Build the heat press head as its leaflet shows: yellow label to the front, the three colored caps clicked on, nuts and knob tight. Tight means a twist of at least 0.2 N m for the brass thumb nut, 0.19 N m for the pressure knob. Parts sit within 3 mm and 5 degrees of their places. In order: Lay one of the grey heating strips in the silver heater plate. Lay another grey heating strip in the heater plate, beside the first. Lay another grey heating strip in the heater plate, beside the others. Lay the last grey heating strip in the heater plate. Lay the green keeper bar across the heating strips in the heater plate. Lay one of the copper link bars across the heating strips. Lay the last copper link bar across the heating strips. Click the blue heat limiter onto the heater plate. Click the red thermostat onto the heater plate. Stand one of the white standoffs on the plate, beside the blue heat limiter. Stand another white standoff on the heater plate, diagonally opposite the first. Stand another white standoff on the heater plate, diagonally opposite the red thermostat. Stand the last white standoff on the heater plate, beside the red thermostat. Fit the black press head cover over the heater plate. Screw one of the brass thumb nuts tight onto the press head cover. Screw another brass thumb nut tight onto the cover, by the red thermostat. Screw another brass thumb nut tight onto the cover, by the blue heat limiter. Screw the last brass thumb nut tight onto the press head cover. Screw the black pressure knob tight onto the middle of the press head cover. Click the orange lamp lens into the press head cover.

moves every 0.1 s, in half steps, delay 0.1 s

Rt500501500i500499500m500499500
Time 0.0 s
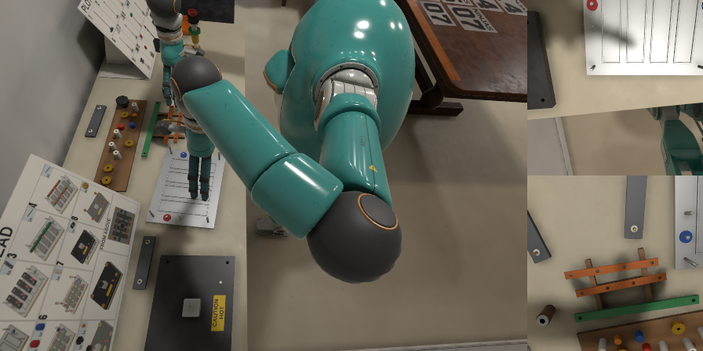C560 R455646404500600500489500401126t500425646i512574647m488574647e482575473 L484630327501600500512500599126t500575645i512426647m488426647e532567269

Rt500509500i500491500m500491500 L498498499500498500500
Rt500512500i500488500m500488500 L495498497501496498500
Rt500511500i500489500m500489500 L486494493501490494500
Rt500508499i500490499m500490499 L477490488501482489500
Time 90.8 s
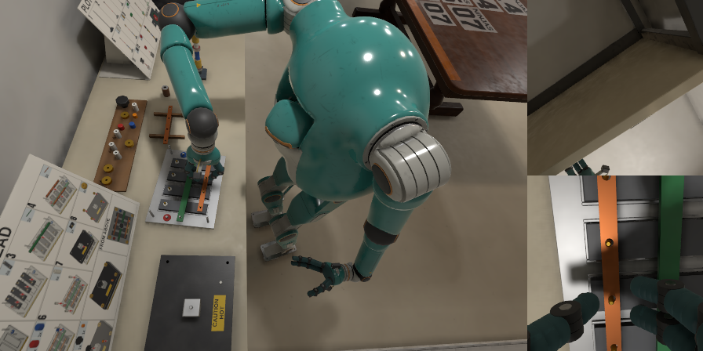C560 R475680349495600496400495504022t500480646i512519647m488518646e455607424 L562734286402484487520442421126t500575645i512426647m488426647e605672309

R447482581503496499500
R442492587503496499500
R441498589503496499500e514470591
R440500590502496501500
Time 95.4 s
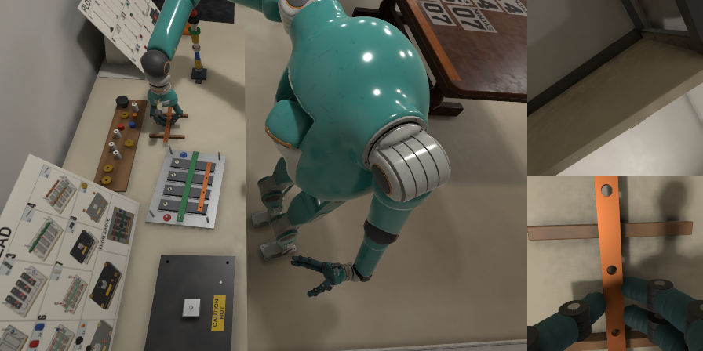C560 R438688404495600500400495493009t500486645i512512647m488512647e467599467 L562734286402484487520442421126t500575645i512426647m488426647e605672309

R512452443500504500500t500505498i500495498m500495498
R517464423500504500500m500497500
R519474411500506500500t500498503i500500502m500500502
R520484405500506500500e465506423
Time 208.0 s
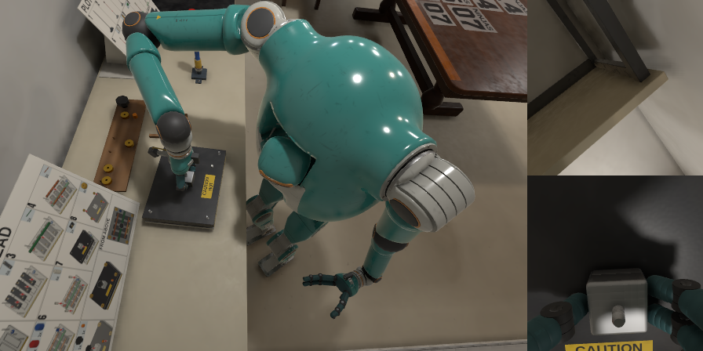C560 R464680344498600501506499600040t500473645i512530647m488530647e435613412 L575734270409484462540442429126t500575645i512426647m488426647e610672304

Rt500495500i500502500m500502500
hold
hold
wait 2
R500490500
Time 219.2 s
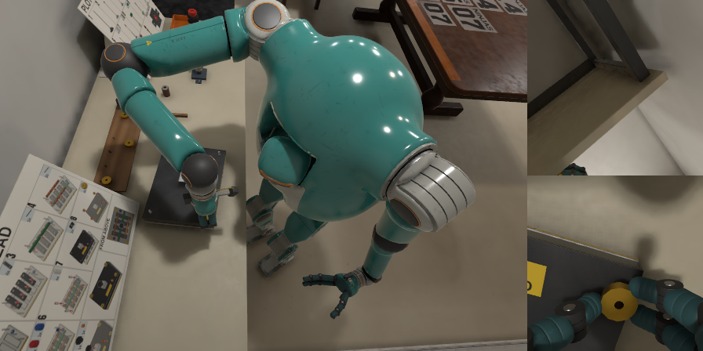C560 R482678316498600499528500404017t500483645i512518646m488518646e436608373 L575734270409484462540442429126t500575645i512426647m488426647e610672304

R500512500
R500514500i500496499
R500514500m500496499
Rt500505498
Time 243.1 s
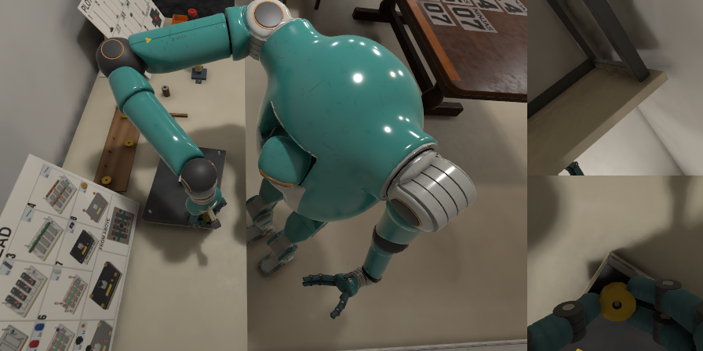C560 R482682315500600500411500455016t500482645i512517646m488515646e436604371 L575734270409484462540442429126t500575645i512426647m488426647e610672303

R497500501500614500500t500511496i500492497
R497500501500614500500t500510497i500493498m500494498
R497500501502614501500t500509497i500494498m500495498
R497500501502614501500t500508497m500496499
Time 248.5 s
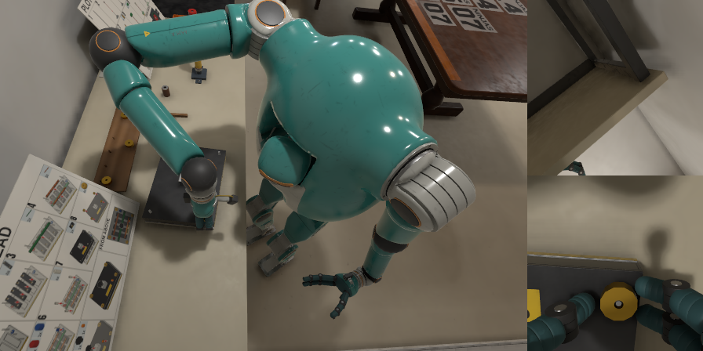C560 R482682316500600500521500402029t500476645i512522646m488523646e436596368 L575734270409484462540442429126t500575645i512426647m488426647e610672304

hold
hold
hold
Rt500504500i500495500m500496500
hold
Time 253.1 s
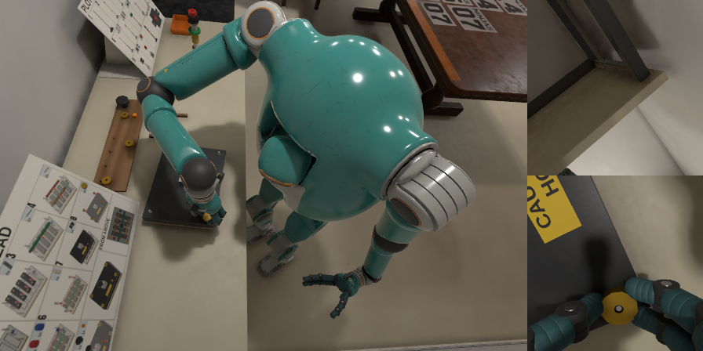C560 R482682316500600500590500456016t500484645i512515646m488518646e445635380 L575734270409484462540442429126t500575645i512426647m488426647e610672304

Rt500519491i500491497m500481493
Rt500515493i500492497m500485494
Rt500505498i500497499m500495499
Rt500499500i500501500m500501500
Rt500498500i500502500m500502500
Rt500498500i500503500m500503500
Rt500498500i500503500m500503500
Rt500498500m500503500
Rm500501500
Rt500498500i500501500
Rt500498500i500502500
Rt500498500m500501500
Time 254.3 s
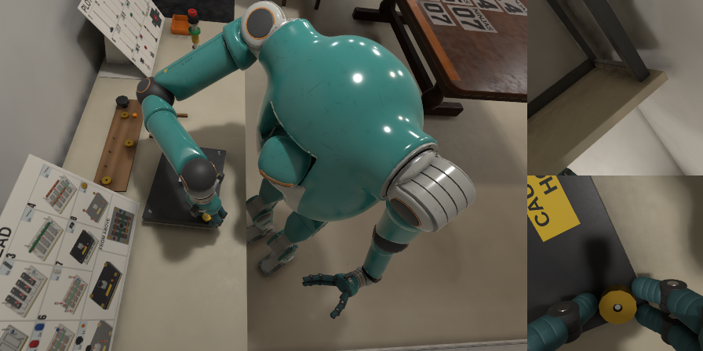C560 R482682316500600500590500457026t500478645i512520646m488522646e445635380 L575734270409484462540442429126t500575645i512426647m488426647e610672304

R500500500500498500500i500502500
R500500500500492500500t500499500
R500500500500478500500
R500500500500462500500i500501500
R500500500501442498500
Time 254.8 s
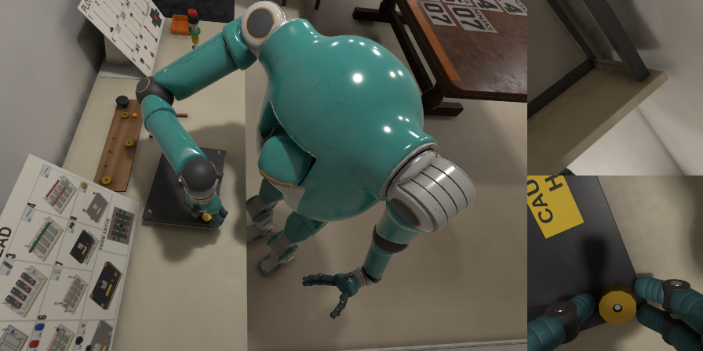C560 R482682316500600500593500464029t500477645i512522646m488523646e444634380 L575734270409484462540442429126t500575645i512426647m488426647e610672304

R500500500501422498500
R501498498500414500500
R500498500500416500500
R500498500500426500500
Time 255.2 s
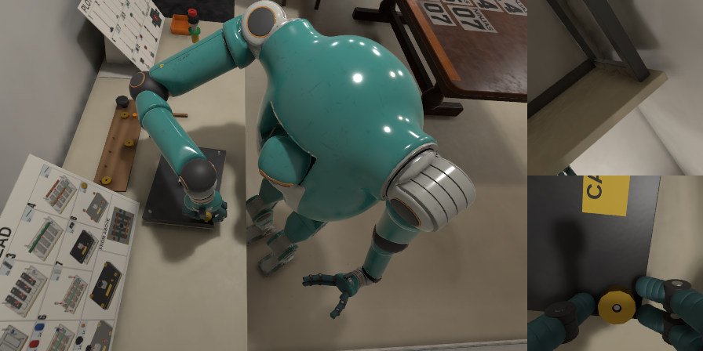C560 R482682315500600500597500524029t500476645i512523646m488523646e441628378 L575734270409484462540442429126t500575645i512426647m488426647e610672304

R500500500500438500500
R500500500500464500500
R500500500500488500500
hold
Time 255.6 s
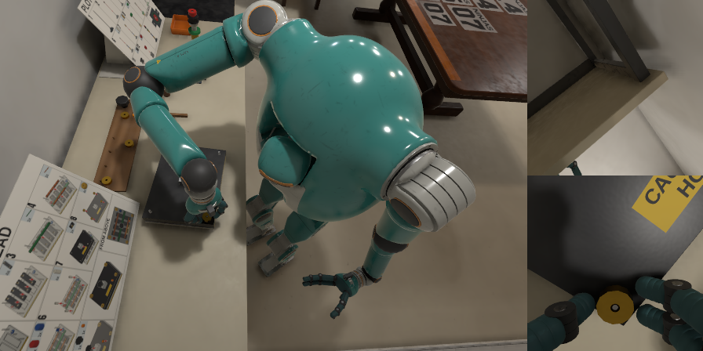C560 R482682315499600500582500557029t500476645i512523646m488523646e440625378 L575734270409484462540442429126t500575645i512426647m488426647e610672304

hold
Rt500504500i500496500m500495500
hold
hold
Rt500499500i500497500m500495500
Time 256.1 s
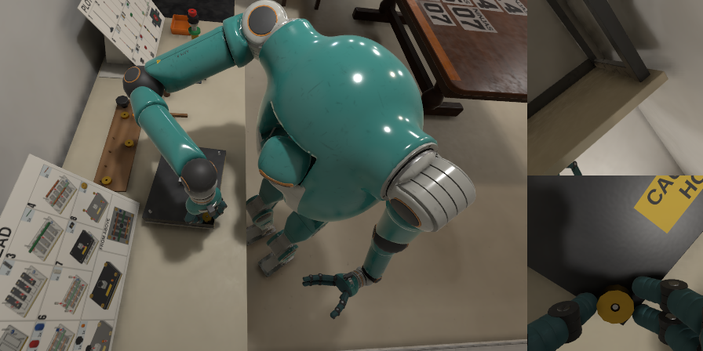C560 R482682315499600500582500557024t500479645i512520646m488519646e440625378 L575734270409484462540442429126t500575645i512426647m488426647e610672304

Ri500497501m500495500
Ri500497501
Ri500496500m500501500
Ri500495500m500501500
Ri500495500
Ri500499500m500499500
Rt500509497i500494497m500492497
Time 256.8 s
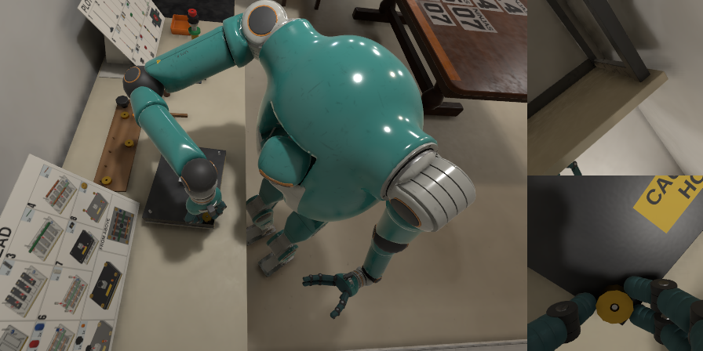C560 R482682315500600500582500557020t500478645i512514647m488516647e440625378 L575734270409484462540442429126t500575645i512426647m488426647e610672304

Rt500513495i500491495m500489496
R500500500500506500500t500512496i500491496
R500498500500518500500t500514495i500490496m500488496
R500498500500536500500t500516494i500488495m500486495
R501498498500550500500t500519492i500486494m500484493
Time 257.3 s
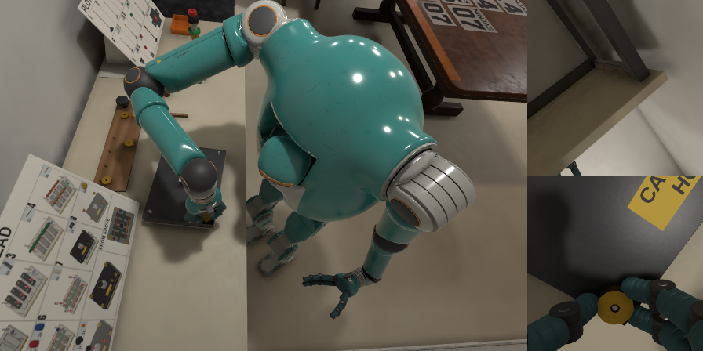C560 R482682316500600500587500549017t500480644i512513646m488516646e440626378 L575734270409484462540442429126t500575645i512426647m488426647e610672304

R501498498500544500500t500521491i500485494m500481492
R502498496498524499500t500523489i500485493m500478490
Rt500523488m500476489
Rt500525488i500486494m500475489
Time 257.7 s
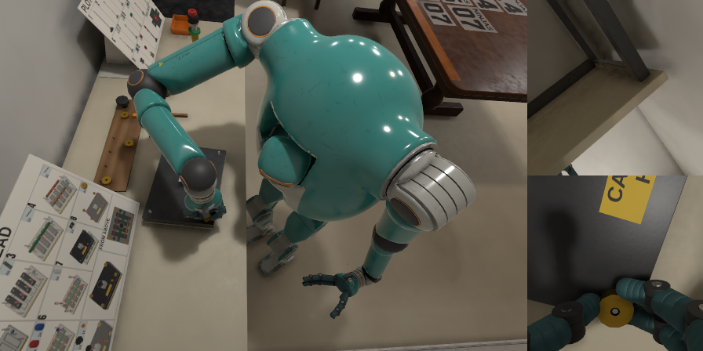C560 R482682316500600500596500526013t500482644i512509645m488516646e441629379 L575734270409484462540442429126t500575645i512426647m488426647e610672304

hold
R503498495500504500500
R501498494500512500500
R502498492499522502500
R502498492499532502500
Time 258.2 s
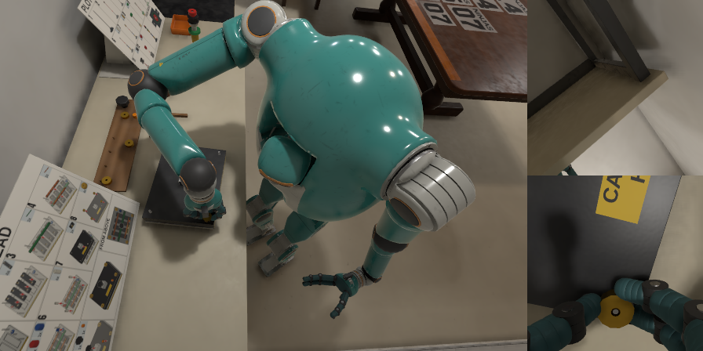C560 R482682316500600501598500518012t500483644i512507645m488517647e442629379 L575734270409484462540442429126t500575645i512426647m488426647e610672304

R502498492497528501500i500488494m500473487
R502498492498516499500
Ri500491495
hold
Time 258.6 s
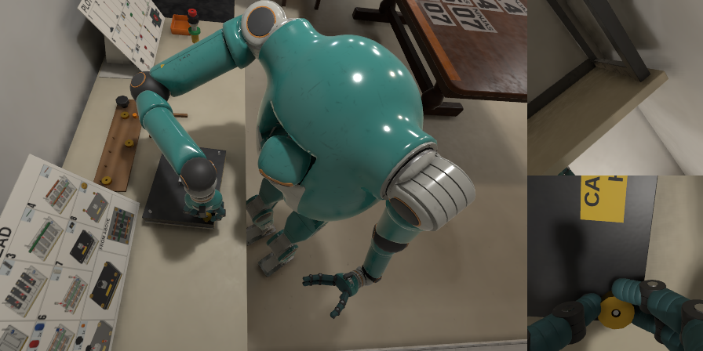C560 R482682316500600501600499506012t500482644i512506644m488517647e442631379 L575734270409484462540442429126t500575645i512426647m488426647e610672304

hold
Rt500513495i500496498m500485495
Rt500501500i500499500m500499500
Rt500499500i500501500m500501500
Rt500497500i500502500m500502500
Rt500497499i500504499m500503499
R500498491497500501500t500493500i500513500m500507499
Rt500491501i500517501
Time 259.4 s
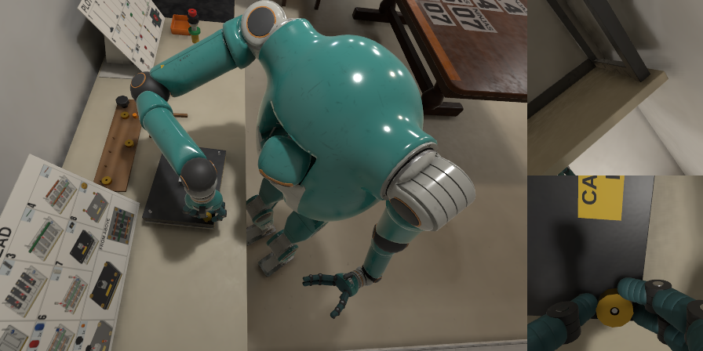C560 R482682316500600500600500505021t500478644i512511645m488520647e442631379 L575734270409484462540442429126t500575645i512426647m488426647e610672304

Rt500494501i500517501m500504500
Rt500499501i500510501
Ri500502500
Ri500498500
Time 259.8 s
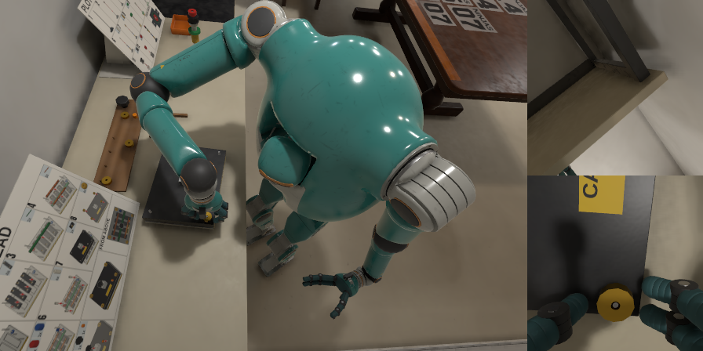C560 R482682315500600500600500506037t500472645i512528646m488526646e442631379 L575734270409484462540442429126t500575645i512426647m488426647e610672304

Rt500501500
R500492500i500499501
R500478500
R496468503500498500500
R487464504500494500500
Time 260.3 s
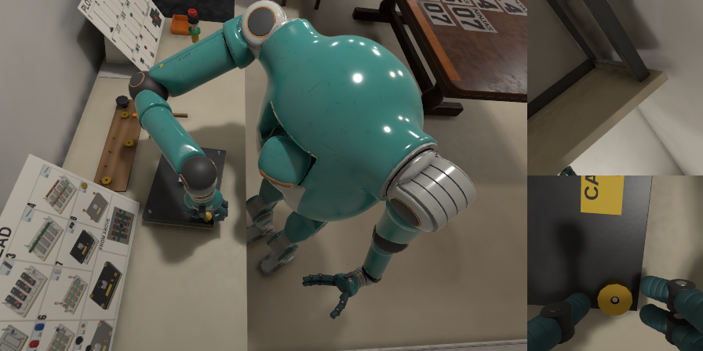C560 R482679315500600500600500506035t500473645i512526647m488526646e442630378 L575734270409484462540442429126t500575645i512426647m488426647e610672304

R471470512500486500500
R453480521500476500500
R438490529500468500500
R431494534500466500500
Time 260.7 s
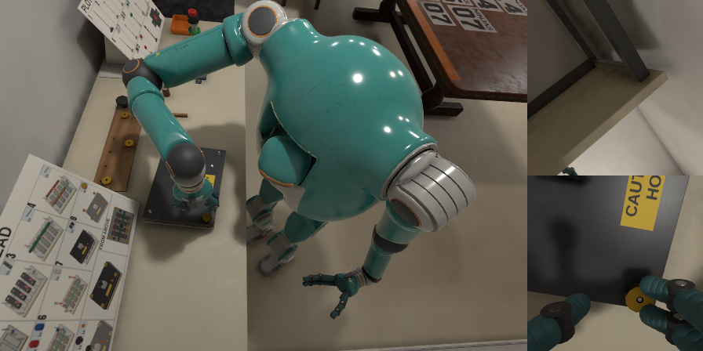C560 R474673319500600500598500519035t500473645i512526647m488526646e439625383 L575734270409484462540442429126t500575645i512426647m488426647e610672304

R430498540501464498500
R431500541501464498500
R430500540500464500500e490466562
R431500541500464500500
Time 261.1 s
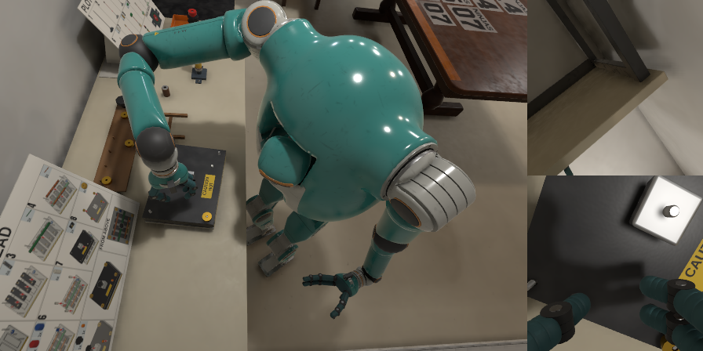C560 R457673328501600500588499547035t500473645i512526647m488526646e435617400 L575734270409484462540442429126t500575645i512426647m488426647e610672304

R430500540500462500500
R431500538500464500500
R431500538499464502500
R429500538499462502500
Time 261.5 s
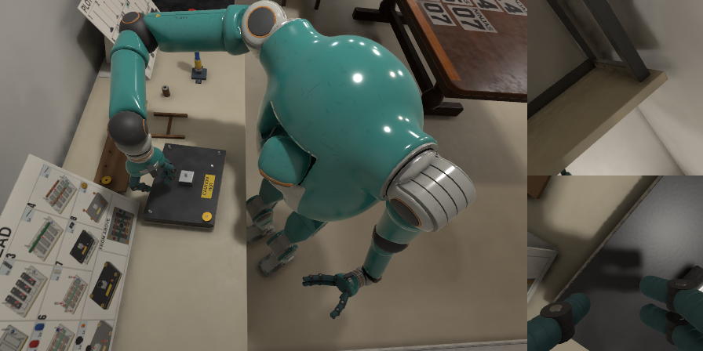C560 R442673337500600500572500570035t500473645i512526647m488526646e435611411 L575734270409484462540442429126t500575645i512426647m488426647e610672304

R427500532500464500500
R424498529500464500500
R423500523500464500500
R423500519500462500500
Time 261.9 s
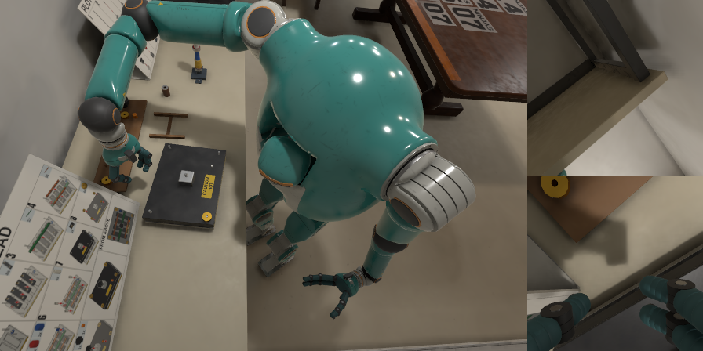C560 R428673342501600500553500585035t500473645i512526647m488526646e435608416 L575734270409484462540442429126t500575645i512426647m488426647e610672304

R422504511499462502500
R420506506499464502500
R428514501500466500500
R437524496499468502500
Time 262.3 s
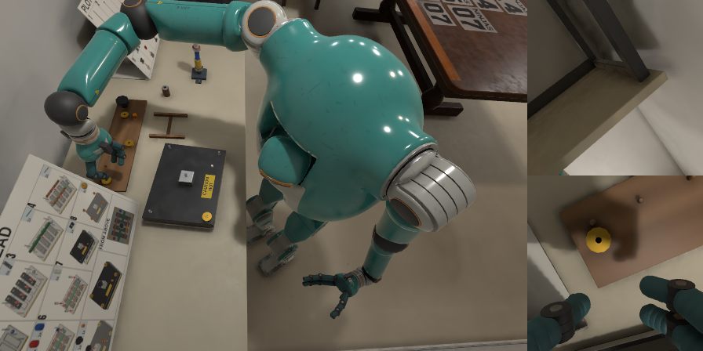C560 R409674344501600500525500597035t500473645i512526647m488526646e435607414 L575734270409484462540442429126t500575645i512426647m488426647e610672304

R455530495501474503500
R478532495501484503500
R495526497499492502500
hold
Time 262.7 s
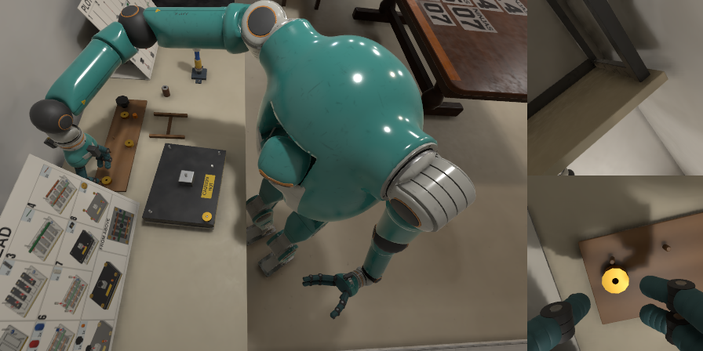C560 R403680344500600500512500599035t500473645i512526647m488526646e434609410 L575734270409484462540442429126t500575645i512426647m488426647e610672304

hold
R499500502
hold
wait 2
R501506498
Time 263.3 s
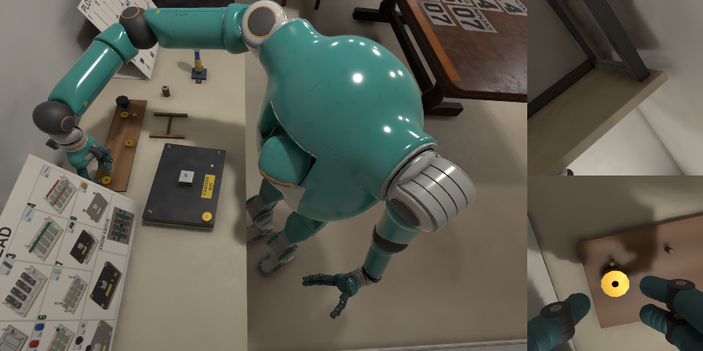C560 R403681344500600500512500599035t500473645i512526647m488526646e434610411 L575734270409484462540442429126t500575645i512426647m488426647e610672304

R499518497
R499530497
R501538498
R501536498
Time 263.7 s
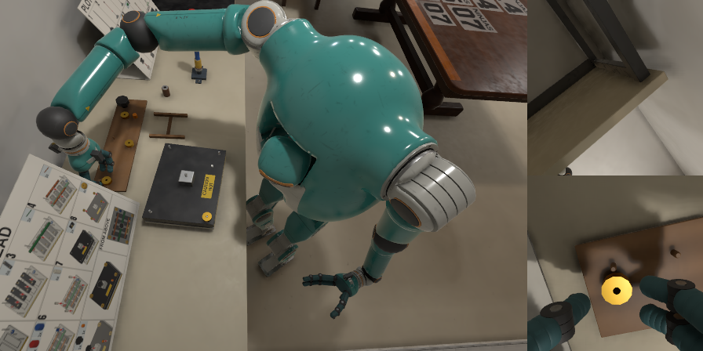C560 R402686343500600500512500599035t500473645i512526647m488526646e435612410 L575734270409484462540442429126t500575645i512426647m488426647e610672304

R500530500
R500520500
hold
hold
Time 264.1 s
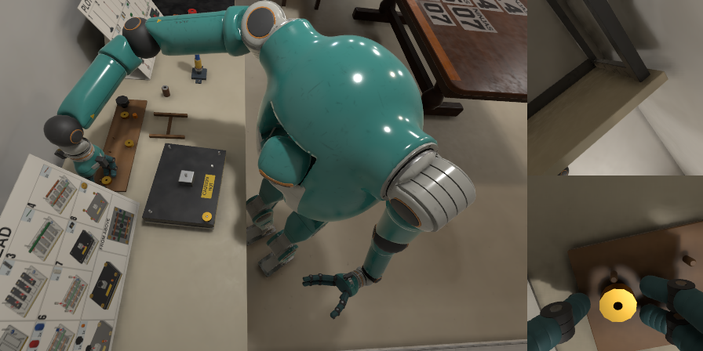C560 R403691343500600500512500599035t500473645i512526647m488526646e435615408 L575734270409484462540442429126t500575645i512426647m488426647e610672304

hold
Rt500505500i500494500m500495500
hold
Ri500494500m500495500
Rt500505500i500494500m500495500
Rt500501500i500499500m500499500
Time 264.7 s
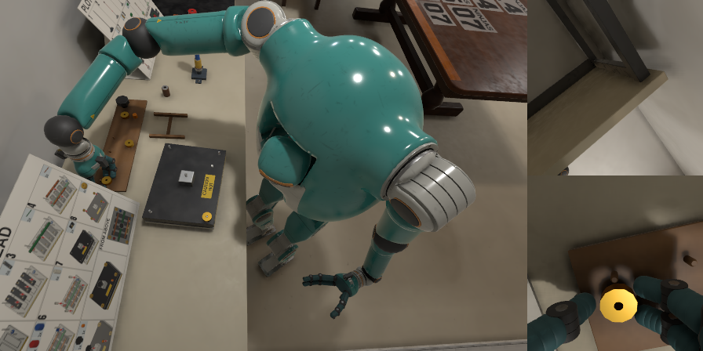C560 R403691343500600500512500599026t500478645i512521647m488521646e435615408 L575734270409484462540442429126t500575645i512426647m488426647e610672304

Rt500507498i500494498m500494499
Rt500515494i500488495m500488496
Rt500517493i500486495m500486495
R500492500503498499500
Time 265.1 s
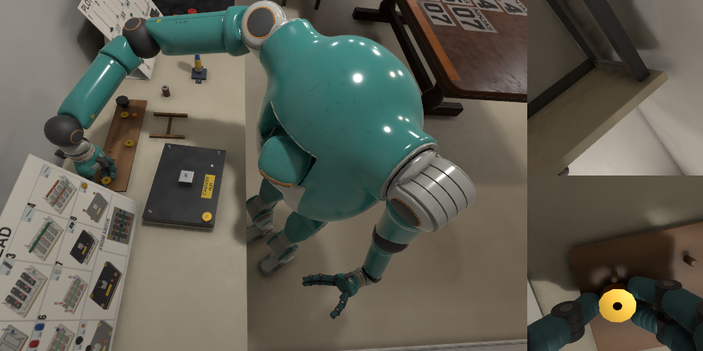C560 R403691343500600500512500599018t500482644i512516646m488518646e435615409 L575734270409484462540442429126t500575645i512426647m488426647e610672304

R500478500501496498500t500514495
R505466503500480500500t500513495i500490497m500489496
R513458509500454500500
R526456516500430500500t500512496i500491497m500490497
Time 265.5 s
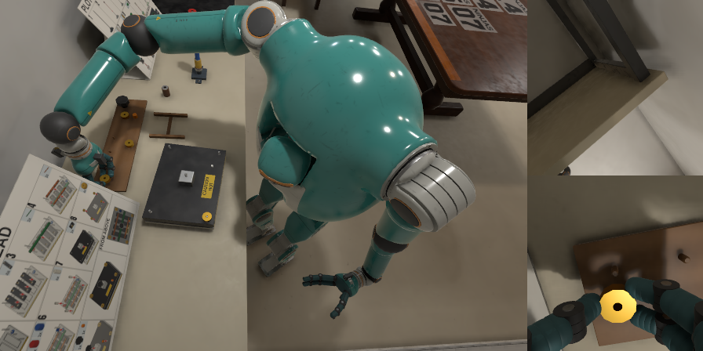C560 R403687343500600500505500600016t500483644i512515646m488517646e435613409 L575734270409484462540442429126t500575645i512426647m488426647e610672304

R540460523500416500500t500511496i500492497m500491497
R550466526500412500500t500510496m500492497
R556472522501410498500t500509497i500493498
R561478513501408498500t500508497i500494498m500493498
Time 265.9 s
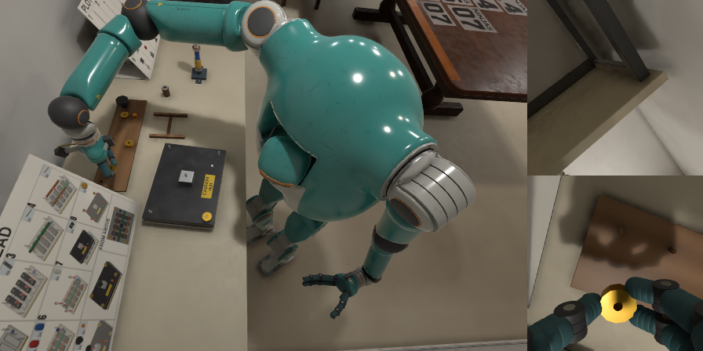C560 R411679348499600500449499586016t500483644i512515646m488517646e435607417 L575734270409484462540442429126t500575645i512426647m488426647e610672304

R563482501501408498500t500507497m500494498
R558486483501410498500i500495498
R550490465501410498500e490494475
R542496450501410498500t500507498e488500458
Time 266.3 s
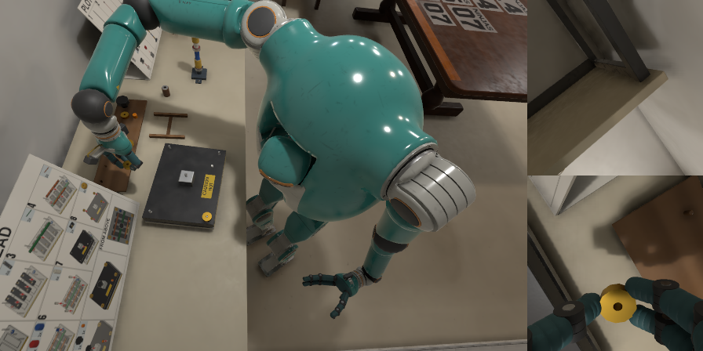C560 R425674347499600500404499526016t500483644i512515646m488517646e435603419 L575734270409484462540442429126t500575645i512426647m488426647e610672304

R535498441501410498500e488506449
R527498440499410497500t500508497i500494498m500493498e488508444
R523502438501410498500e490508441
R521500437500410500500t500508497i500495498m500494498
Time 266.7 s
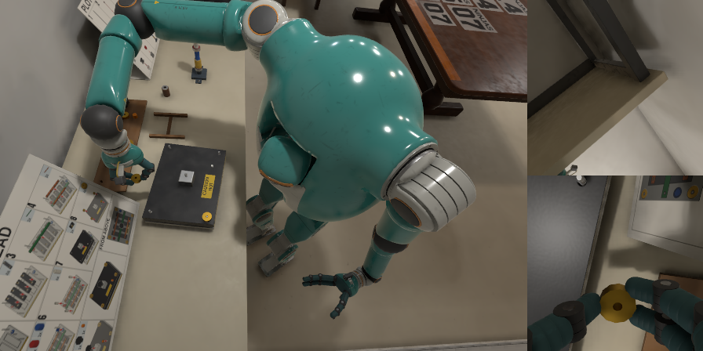C560 R432674336500600500405500468016t500482645i512515646m488517646e433604410 L575734270409484462540442429126t500575645i512426647m488426647e610672304

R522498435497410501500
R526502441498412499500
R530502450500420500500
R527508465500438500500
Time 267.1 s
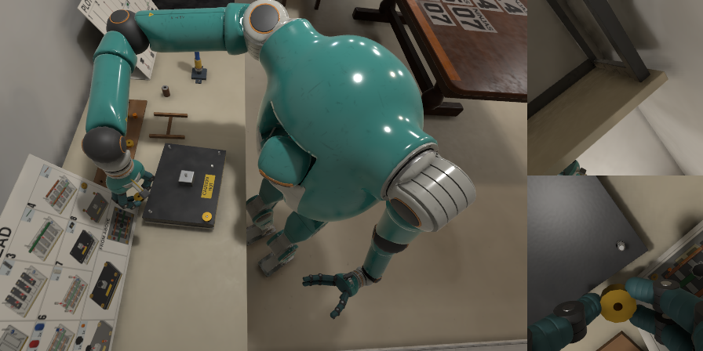C560 R437674323500600500446500416016t500483645i512515646m488517646e432606397 L575734270409484462540442429126t500575645i512426647m488426647e610672303

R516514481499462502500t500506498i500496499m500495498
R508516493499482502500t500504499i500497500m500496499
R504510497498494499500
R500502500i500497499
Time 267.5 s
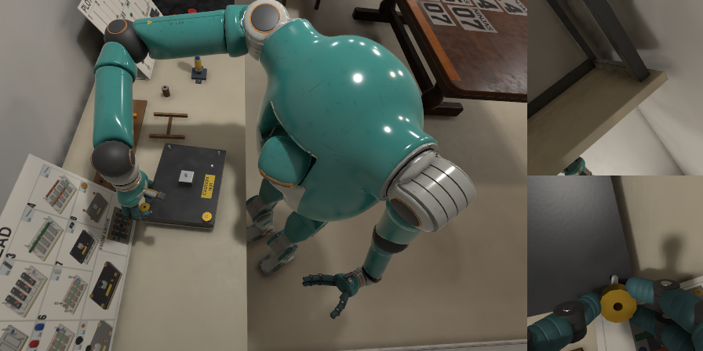C560 R441676318499600500476499403017t500482645i512516646m488517646e433607392 L575734270409484462540442429126t500575645i512426647m488426647e610672303

R499498502500500500500m500496499
Rt500504499m500497499
R504502502t500503499i500498499
R508504502496500500500
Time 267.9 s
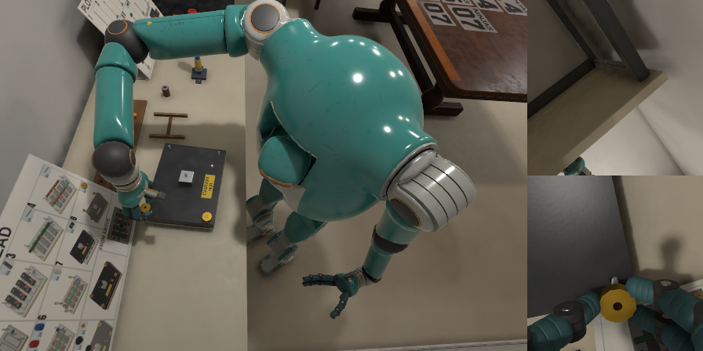C560 R441677318499600499477499403017t500482645i512516646m488517646e433607392 L575734270409484462540442429126t500575645i512426647m488426647e610672303

R507504504
R504504502496500500500
R502504501
R500506500
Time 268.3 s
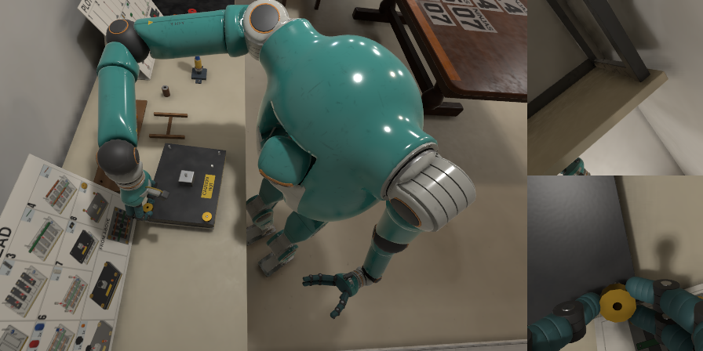C560 R442678318499600497477497403018t500482645i512516646m488517646e433608394 L575734270409484462540442429126t500575645i512426647m488426647e610672303

R500508500
R500510500
R500512500
R500514500
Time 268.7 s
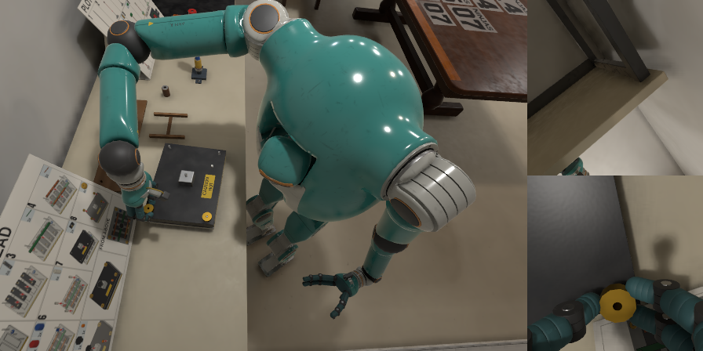C560 R442679318499600496477496403018t500482645i512516646m488517646e433609394 L575734270409484462540442429126t500575645i512426647m488426647e610672303

R500512500
hold
Rt500504498m500496499
Rt500506498i500496499m500495499
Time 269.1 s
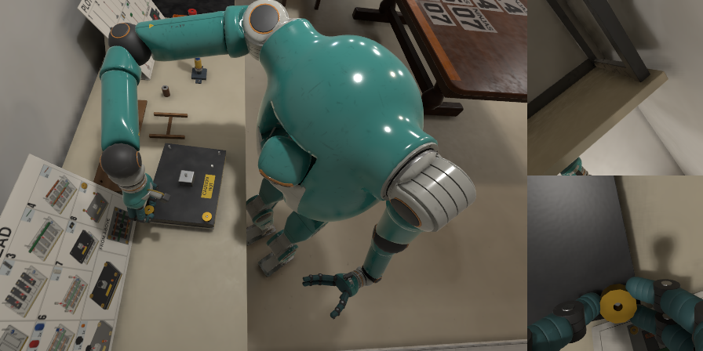C560 R442681318499600496477496403017t500482645i512516646m488518646e433610394 L575734270409484462540442429126t500575645i512426647m488426647e610672303

Rt500507497m500494498
R499502502502510501500t500508497i500494498m500493498
R500502500502526501500
R500502500500554500500t500508497i500493498m500492497
R500502500500586500500
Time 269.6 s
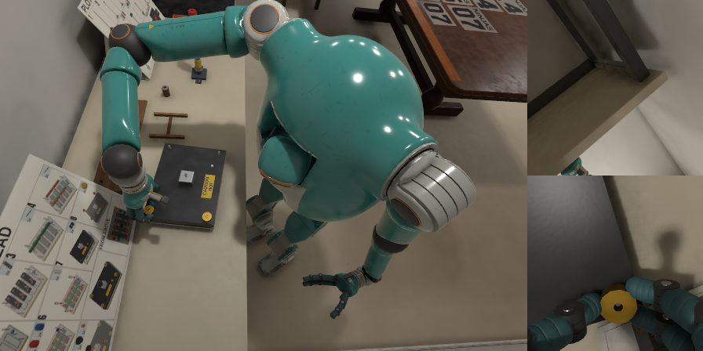C560 R443681318498600497464496407016t500483644i512516646m488517646e433610393 L575734270409484462540442429126t500575645i512426647m488426647e610672303

R500502500500608500500t500509497
R500502500500614500500
R497500501500614500500
R497502501502614501500
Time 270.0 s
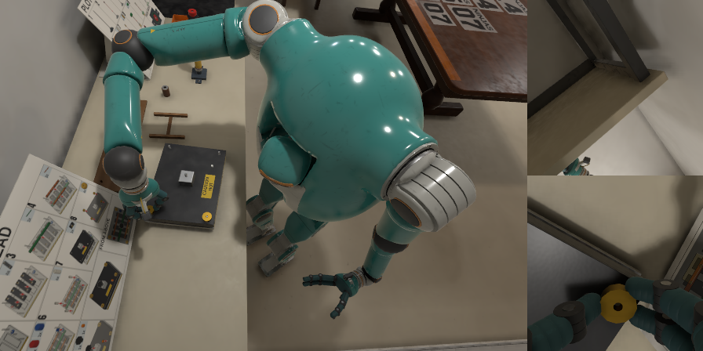C560 R443681318497600498409496460016t500483644i512515646m488517646e434613393 L575734270409484462540442429126t500575645i512426647m488426647e610672303

R497502501502614501500
R497502501500614500500
R496502503500614500500
R496502503500614500500t500509497i500495499m500494499
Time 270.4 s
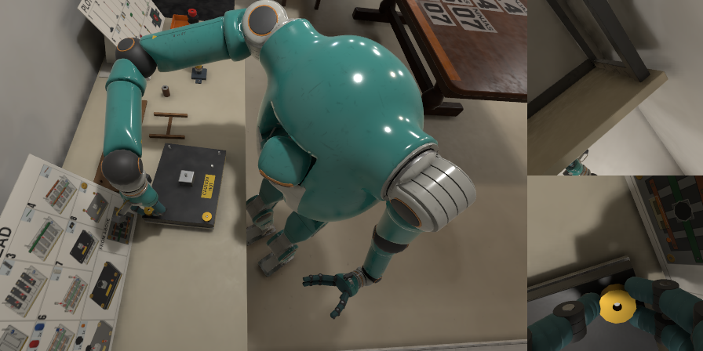C560 R442681317497600501409497542016t500482645i512515646m488517646e435617391 L575734270409484462540442429126t500575645i512426647m488426647e610672303

R496502503502614501500
R497502505502614501500
R497502505502614501500t500508497i500496498m500495498
R497502505500614500500t500507498i500497499m500496499
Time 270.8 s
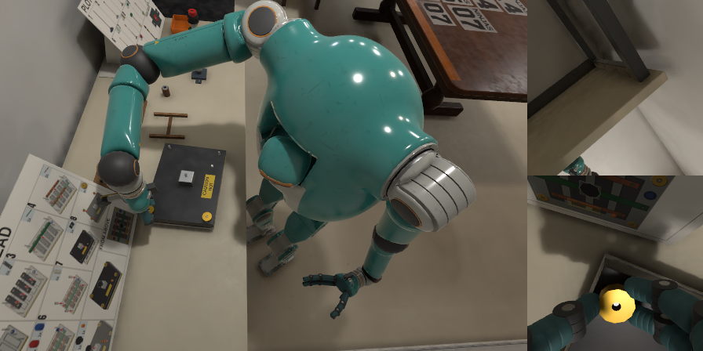C560 R442681317499600503472497596016t500482645i512514646m488516646e436621391 L575734270409484462540442429126t500575645i512426647m488426647e610672303

R497502505500614500500t500506498i500499499m500497499
R499502506502614501500m500498499
R500502504502614501500t500506498e512530504
R500502504500614500500i500499500
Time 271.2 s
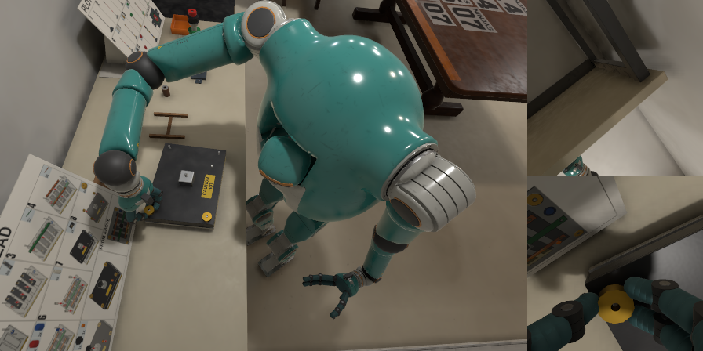C560 R442681318502600502553497584017t500481645i512515646m488516646e438626391 L575734270409484462540442429126t500575645i512426647m488426647e610672303

R499502506500614500500t500508497i500498500m500496499
R502502505503614499500t500509496i500497499
R502502505503614499500m500495499e505512507
R502502505500614500500t500509497m500495498
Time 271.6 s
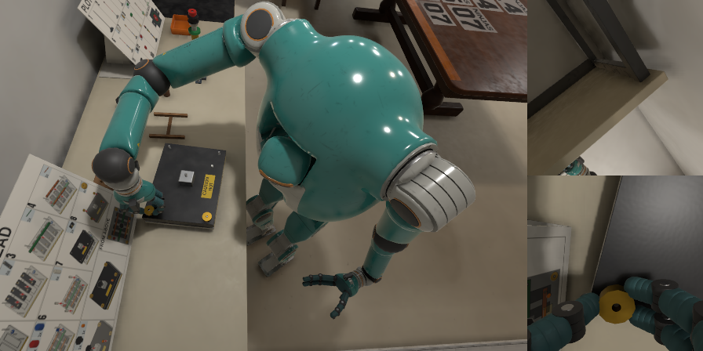C560 R442681318503600500599497515017t500482645i512515646m488517646e441632392 L575734270409484462540442429126t500575645i512426647m488426647e610672304

R503500504500612500500i500496499m500494498
R503500504500614500500t500510497i500495499m500493498
R503500504502606501500e507512504
R504500502500592500500e502500505
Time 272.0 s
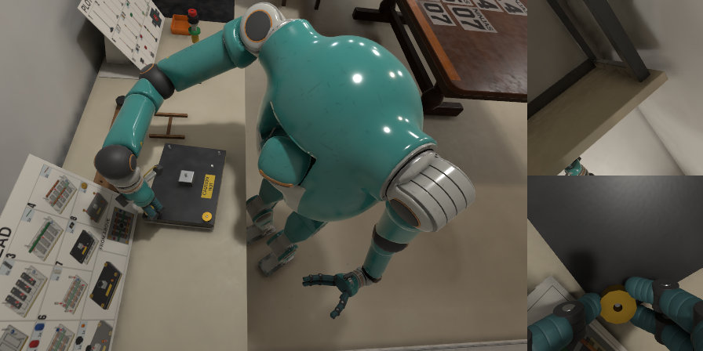C560 R442681318502600497577496436016t500483645i512515646m488517646e443636393 L575734270409484462540442429126t500575645i512426647m488426647e610672304

R504500502500566500500t500508497i500495498
R504500502500532500500t500506497i500496498m500494498
Rt500505498i500497499m500495498
hold
